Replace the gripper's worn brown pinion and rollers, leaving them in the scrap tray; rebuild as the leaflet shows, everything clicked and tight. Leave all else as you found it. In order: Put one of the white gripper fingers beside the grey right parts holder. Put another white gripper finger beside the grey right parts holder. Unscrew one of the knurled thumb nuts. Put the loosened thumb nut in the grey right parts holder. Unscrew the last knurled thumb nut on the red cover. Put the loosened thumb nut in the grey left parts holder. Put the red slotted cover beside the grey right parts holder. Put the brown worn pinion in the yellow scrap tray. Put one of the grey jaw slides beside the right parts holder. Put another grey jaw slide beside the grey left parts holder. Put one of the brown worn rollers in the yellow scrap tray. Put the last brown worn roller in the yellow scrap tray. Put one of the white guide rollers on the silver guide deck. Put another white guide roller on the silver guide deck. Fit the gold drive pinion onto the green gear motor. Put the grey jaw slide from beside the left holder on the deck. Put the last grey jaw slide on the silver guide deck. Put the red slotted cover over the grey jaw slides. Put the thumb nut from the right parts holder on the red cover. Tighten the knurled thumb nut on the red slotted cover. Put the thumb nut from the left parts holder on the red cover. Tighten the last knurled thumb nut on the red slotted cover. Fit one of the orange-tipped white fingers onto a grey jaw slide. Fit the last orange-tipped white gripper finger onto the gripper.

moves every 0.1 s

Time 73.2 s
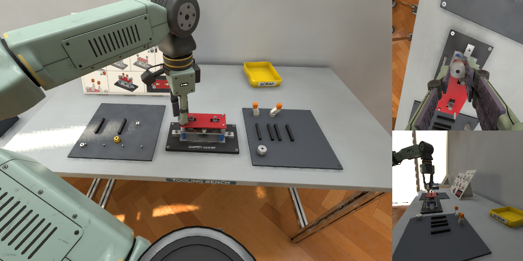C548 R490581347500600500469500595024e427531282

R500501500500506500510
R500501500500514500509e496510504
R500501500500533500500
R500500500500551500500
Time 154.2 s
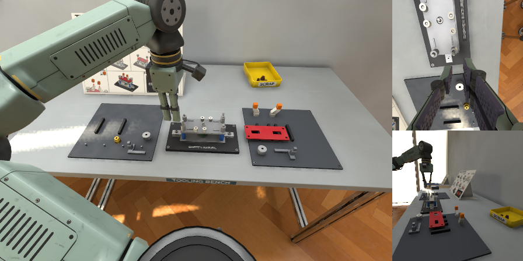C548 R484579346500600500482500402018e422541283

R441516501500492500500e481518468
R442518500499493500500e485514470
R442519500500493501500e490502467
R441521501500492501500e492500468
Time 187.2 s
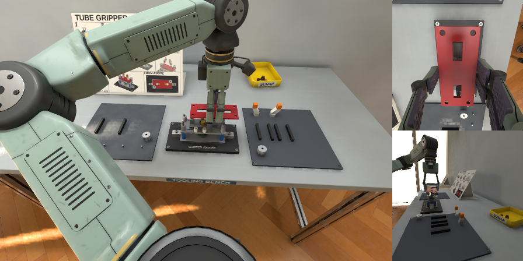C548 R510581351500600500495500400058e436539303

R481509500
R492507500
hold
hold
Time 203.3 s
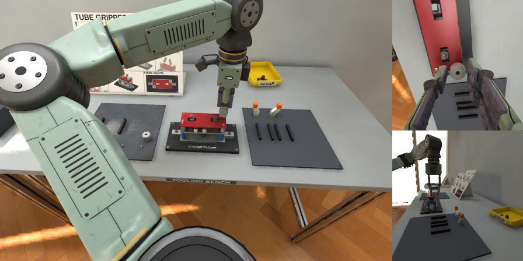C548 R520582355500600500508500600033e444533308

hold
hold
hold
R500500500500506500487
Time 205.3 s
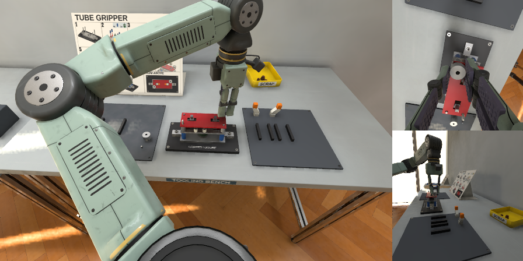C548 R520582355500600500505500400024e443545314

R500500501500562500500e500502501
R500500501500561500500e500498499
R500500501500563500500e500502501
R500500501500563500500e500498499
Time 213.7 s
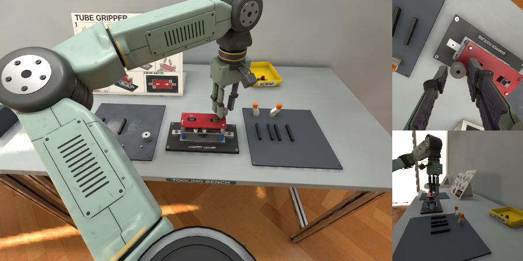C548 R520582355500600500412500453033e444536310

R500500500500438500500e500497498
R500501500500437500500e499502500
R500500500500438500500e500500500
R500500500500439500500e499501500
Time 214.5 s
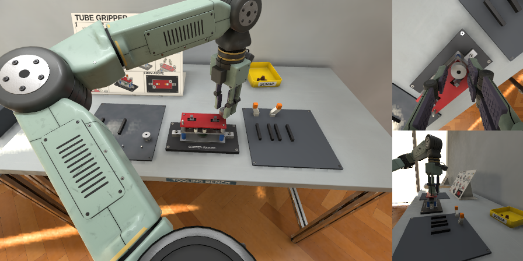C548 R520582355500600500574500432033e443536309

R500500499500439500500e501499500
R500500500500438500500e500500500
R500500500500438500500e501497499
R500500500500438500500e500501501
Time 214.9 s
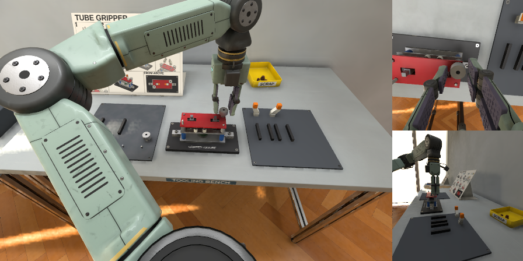C548 R520582355500600500600500504033e443536309

R500499499500439500500e501499500
R500500499500438500500e501500500
R500500500500437500500e501500501
R500500500500437500500e501498500
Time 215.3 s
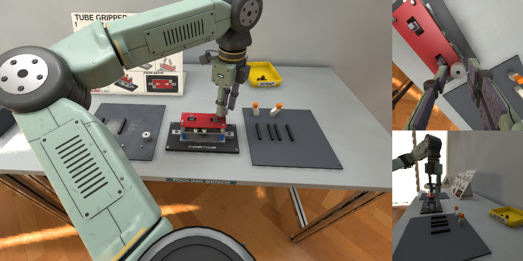C548 R520582355500600500550500587033e443536309

R501500500500443500500
R500500500500463500500
R500499500500486500500
hold
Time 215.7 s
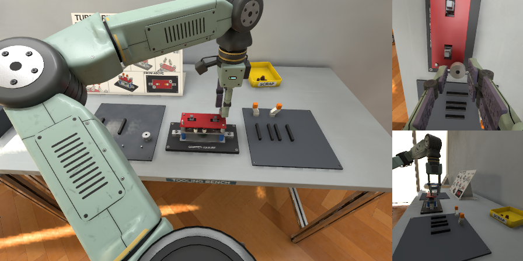C548 R520582355500600500497500600033e444532307

hold
R500500500500506500486
R500500500500514500500
R500500500500533500500
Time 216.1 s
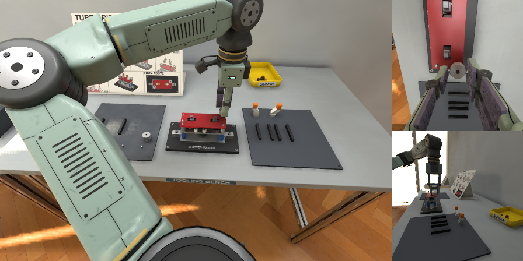C548 R520582355500600500506500600027e444533308

R500500500499551500500e497524512
R500500500500561500500
R500500500500562500500
R500501501500562500493e500512506
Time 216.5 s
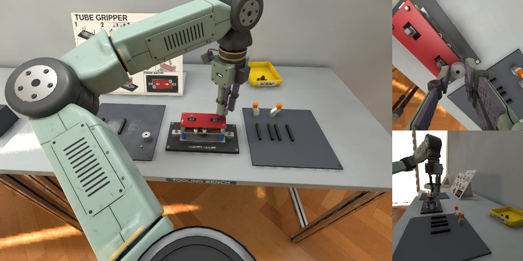C548 R520582355500600500575500566024e443542312

R500501501500563500504e500509504
R500501501500562500500e500502501
R500501501500562500500e500502501
R500501501500561500500e499497498
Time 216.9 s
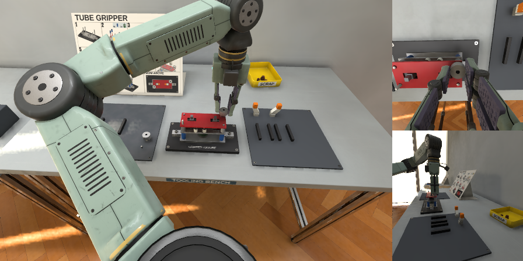C548 R520582355500600500600500492024e443544313

R500501501500562500500
R500501501500562500500e500499499
R500501501500563500500e500502501
R500501501500562500500e500498499
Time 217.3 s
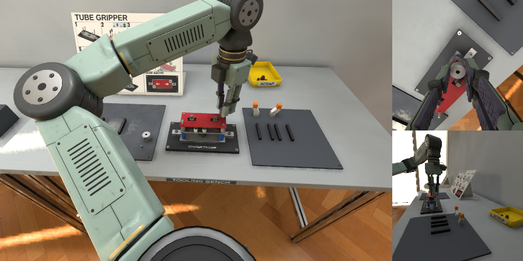C547 R520582355500600500547500412024e443544314

R500501501500562500500e500499500
R500501501500563500500e500498499
R500501501500563500500e500500500
R500501501500562500500e501499500
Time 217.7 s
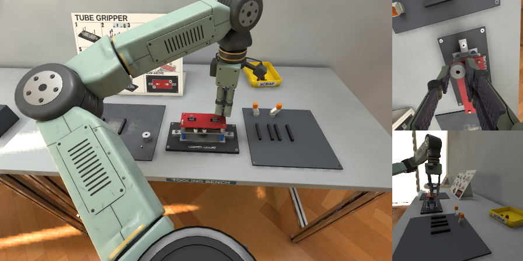C547 R520582355500600500460500408024e443544314

R500501501500562500500e500502501
R500501501500562500500e500500500
R500501501500563500500e500497499
R500501501500562500500e500500500
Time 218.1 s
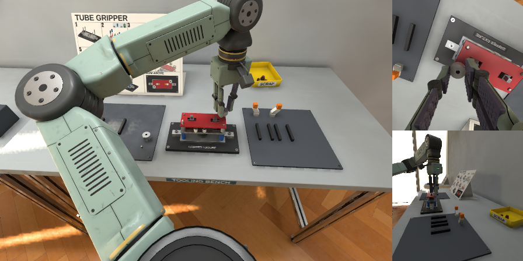C548 R520582355500600500404500473024e443544314

R500501500500563500500e500500500
R500501500500563500500e500502501
R500501500500558500500
R500501501500538500500
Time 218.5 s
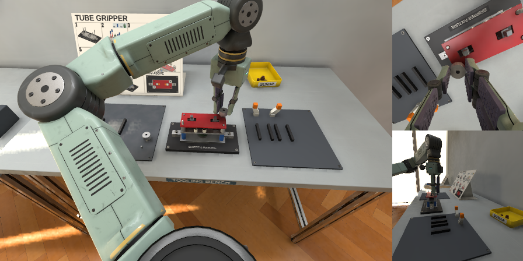C548 R520582355500600500418500558024e443546314

R500501501500514500500
hold
hold
R500501501501494500510
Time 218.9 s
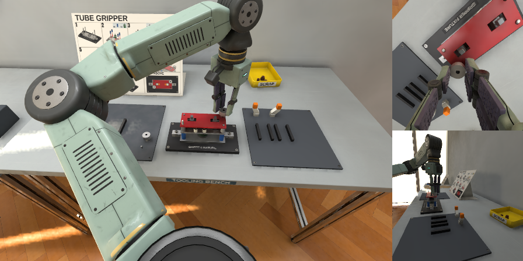C548 R520582355500600499426500568024e444548315

R500501501501485500509
R500500500500467500500
R500499500500450500500e499480490
R500499500500441500500
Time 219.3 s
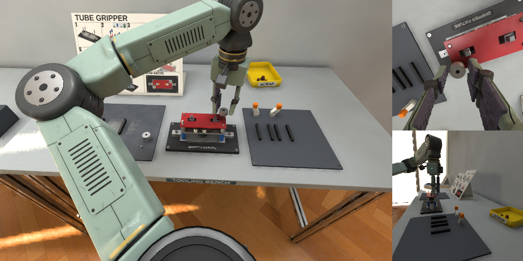C548 R520582355500600500404500530033e443543313

R500500500500439500500
R500500500500439500500e501486493
R499500500500439500500e500491495
R500500501500440499500e499500499
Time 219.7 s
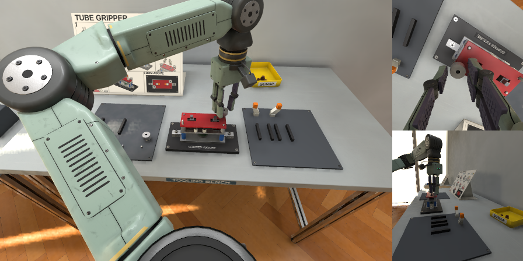C548 R520582355500600500416500445033e444536310

R500500501500439500500e499500499
R500500500500439500500e500501500
R500499500500438500500e499502501
R499500500500440500500e499500499
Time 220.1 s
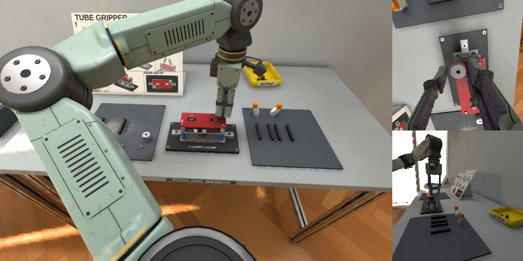C548 R520582355500600500489500401033e444536310

R499500500500439500500e500501500
R500500499500439501500e500499499
R500500500500438500500e500501501
R500500500500439500500e500500500
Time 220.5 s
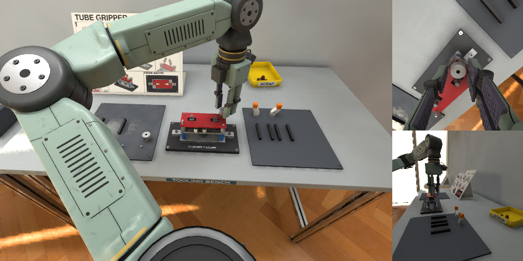C548 R520582355500600500570500428033e444536309

R500500500500438500500e500499499
R500500499500438500500e500501501
R500500499500439500500e500498499
R500500500500440500500e500501501
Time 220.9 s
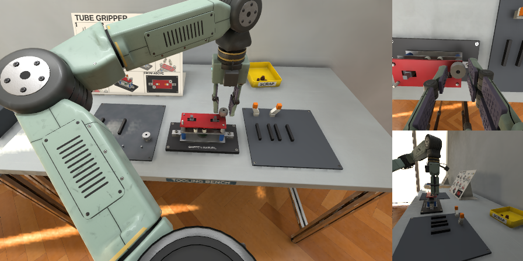C548 R520582355500600500600500508033e443536309

R500499500500438500500e501499500
R500500500500439500500e500500500
R500500499500439500500e501501501
R500500500500440500500e501499500
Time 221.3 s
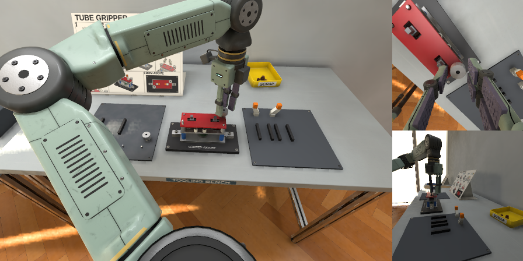C548 R520582355500600500557500582033e443536309

R501500500500442500500
R500500500500464500500
R500500499500486500500
R500500500
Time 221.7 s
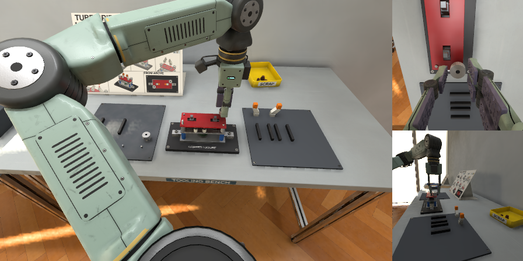C548 R520582355500600500505500600033e444532307

hold
R500500500500501500484
R500500500500505500500
R500500500500512500500
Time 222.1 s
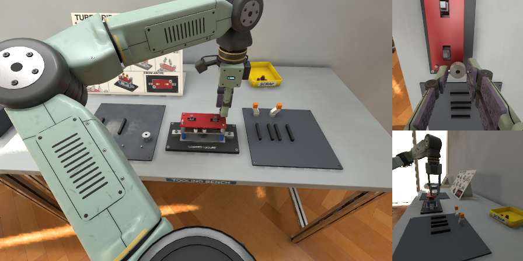C548 R520582355500600500508500600028e444533308

R500500500500525500500
R500500500500537500500e498518509
R500500500500542500500
R499500500500543500500
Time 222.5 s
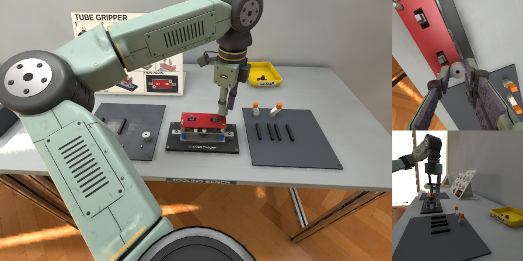C548 R520582355500600500552500586024e443538310

R499500500500543500490
R499500500500542500500
R500500500500543500500e500505503
R500500500500544500500
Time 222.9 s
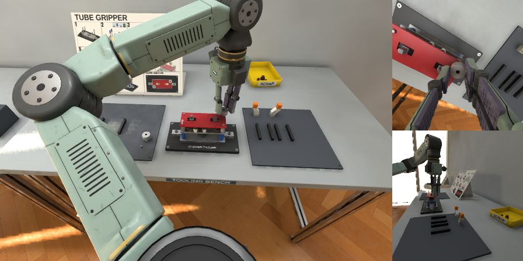C548 R520582355500600500592500539024e443544313

R500500500500543500500e501505503
R499499500500543500500e501497499
R499499500500543500500
R499499500500543500500e501502502
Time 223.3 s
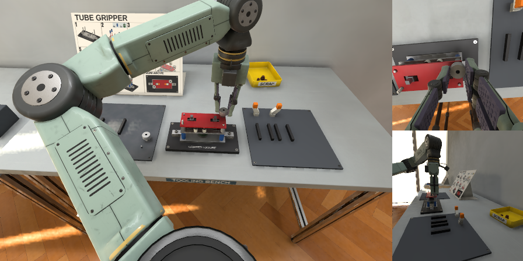C548 R520582355500600500598500478024e443545313

R500499501500543500500e501496499
R500499501500543500500
R500499501500544500500e500496498
R499499501500543500500e500496498
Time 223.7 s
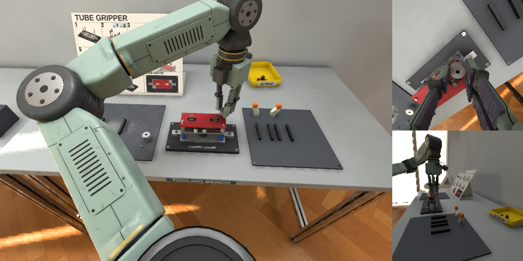C548 R520582355500600500572500431024e443544313

R499499501500543500500
R500499501500543500500e500499500
R500499501500542500500
R500499501500543500500e500501501
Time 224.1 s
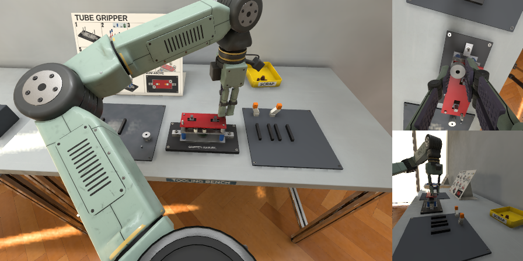C548 R520582355500600500518500402024e443544313

R500499501500544500500e500497498
R500499501500543500500
R500499501500543500500e500502501
R500499501500543500500e500496499
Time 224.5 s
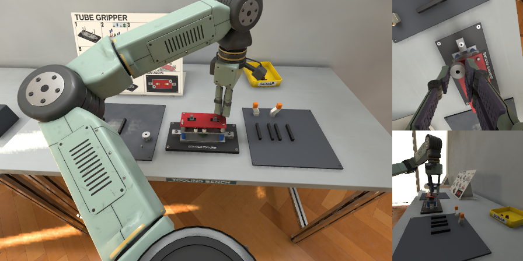C548 R520582355500600500450500413024e443545314

R500499501500543500500
R500499501500542500500e500498499
R500499501500543500500e500496498
R500499501501542500500
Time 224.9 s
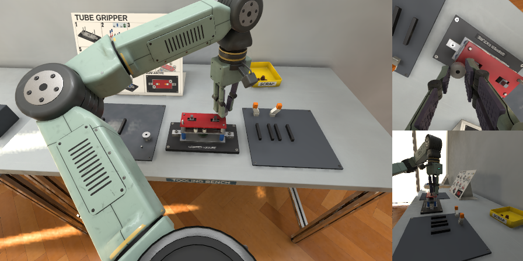C548 R520582355500600499412500452024e444544313

R500499501501531500500e500500500
R500500500500495500500e500498499
hold
hold
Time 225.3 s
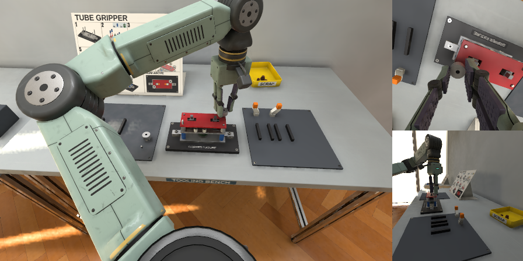C548 R520582355500600500405500470024e443544314

hold
hold
R500500500500508500500
R500500500500516500500
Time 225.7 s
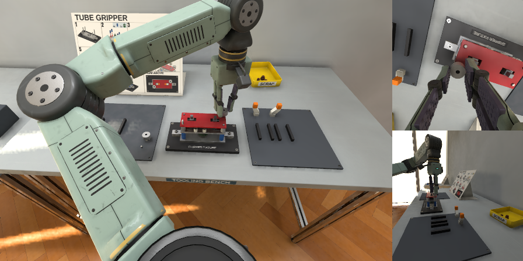C548 R520582355500600500403500475024e444545314

R500500500500520500500e500495498
R500500500500520500500e499490495
R500500500500513500500
hold
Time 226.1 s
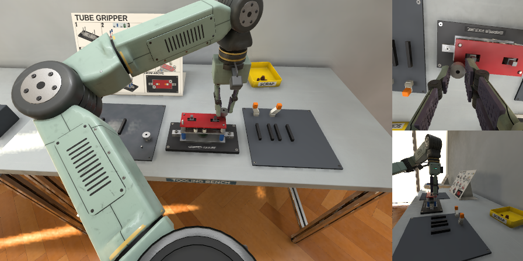C548 R520582355500600500400500496024e443543313

hold
R500500500500501500512
hold
hold
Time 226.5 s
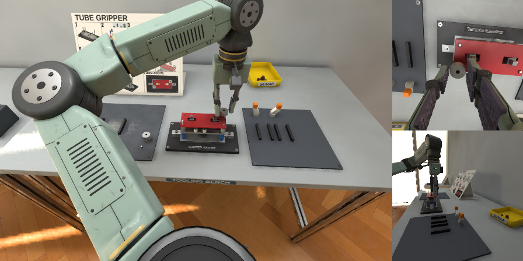C548 R520582355500600500400500497033e443543313

hold
R500499500
R499492500500499500500
R496485500500495500500
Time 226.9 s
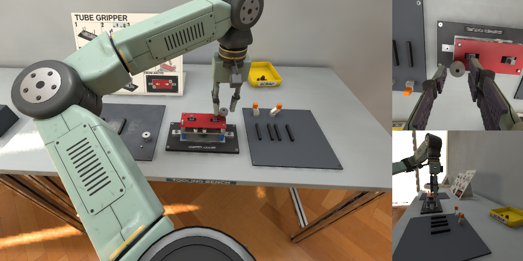C548 R520580355500600500400500496036e444543313

R481486498500478500500
R465492496500460500500
R454499495500449500500
R452504494500446500500e473486458
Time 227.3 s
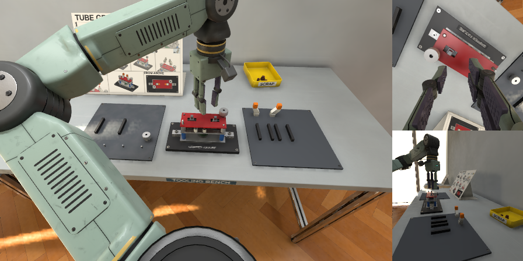C548 R505578353500600500418500442036e436538303

R452506495500445500500
R450506494500443500500e477496462
R451506495500443500500e479505468
R451509495500443500500
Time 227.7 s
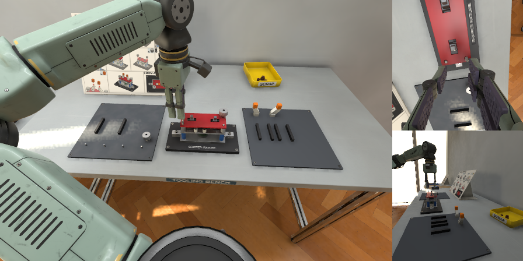C548 R485580351501600500487500401036e426536287

R451516494499443500500e484501465
R451522494499444501500e483510470
R454527495500447501500e485512473
R460528496500454500500
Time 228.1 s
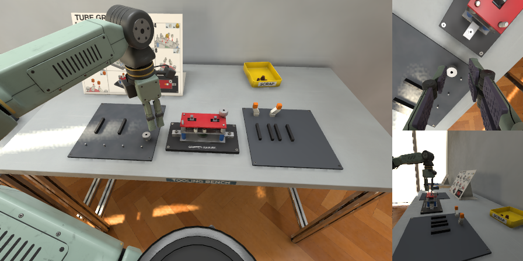C548 R465590349500600500560500420036e419539274

R472524497500468500500
R485518498500483500500
R496510500500494501500
hold
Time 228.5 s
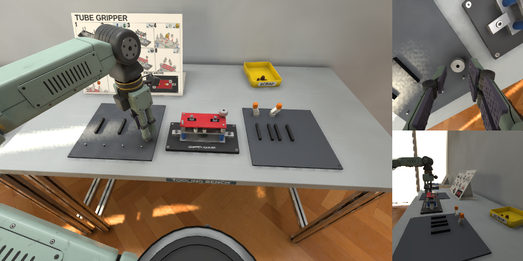C548 R459596349500600500577499437036e417541268

hold
hold
R500506500
R500513500500501500500
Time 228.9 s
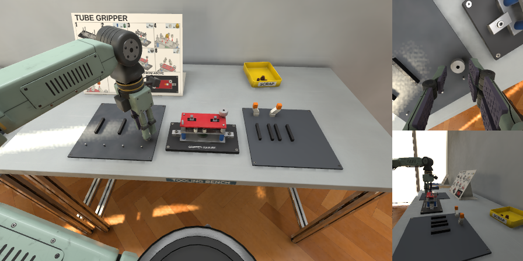C548 R459598349500600500577500436036e417541269

R500515500
R500512500
R500507500
hold
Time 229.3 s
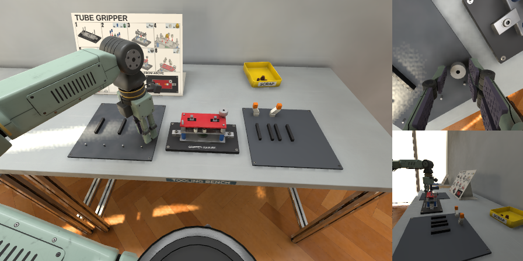C548 R459602349500600500577500436036e416543269

hold
hold
R500500500500500500481
hold
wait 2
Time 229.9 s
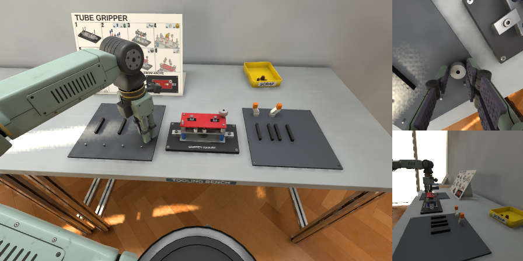C548 R459602349500600500577500436025e416543269

hold
hold
hold
R500500500500500500490
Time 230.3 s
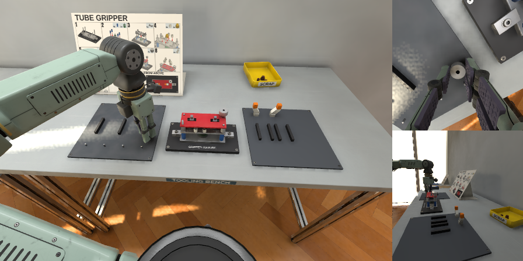C548 R459602349500600500577500436024e416543269

hold
hold
R501496500500498500500
R502489500500495500500
